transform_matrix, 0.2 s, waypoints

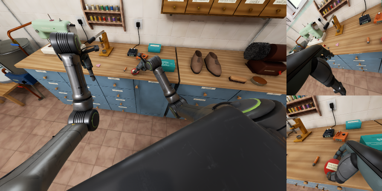R 754 -270 34, 41 54 -73, 75 -66 -7, 36, tips 18 19 148, 18 91 149, 7 53 76, -12 51 69, -26 49 62. L 704 43 155, 0 0 -100, -100 0 0, 114, tips 18 13 147, 25 -124 148, 5 -124 149, -15 -125 145, -33 -123 122. Camera 124 -34 544, 55 -27 -79, -43 -90 0
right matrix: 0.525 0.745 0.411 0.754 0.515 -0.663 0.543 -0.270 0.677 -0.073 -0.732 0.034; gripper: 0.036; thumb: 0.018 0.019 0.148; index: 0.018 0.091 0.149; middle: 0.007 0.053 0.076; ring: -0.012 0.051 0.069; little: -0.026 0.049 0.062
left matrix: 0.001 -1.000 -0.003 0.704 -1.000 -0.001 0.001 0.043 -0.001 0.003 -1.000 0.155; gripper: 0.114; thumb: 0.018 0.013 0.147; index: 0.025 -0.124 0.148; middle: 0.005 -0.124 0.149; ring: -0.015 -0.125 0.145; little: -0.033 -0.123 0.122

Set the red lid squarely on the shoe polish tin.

right matrix: 0.560 0.740 0.373 0.754 0.505 -0.661 0.555 -0.270 0.657 -0.122 -0.744 0.030; gripper: 0.021; thumb: 0.019 0.026 0.147; index: 0.018 0.085 0.148; middle: 0.007 0.053 0.077; ring: -0.012 0.051 0.068; little: -0.025 0.048 0.062
left matrix: 0.001 -1.000 -0.002 0.704 -1.000 -0.001 0.000 0.043 0.000 0.002 -1.000 0.155
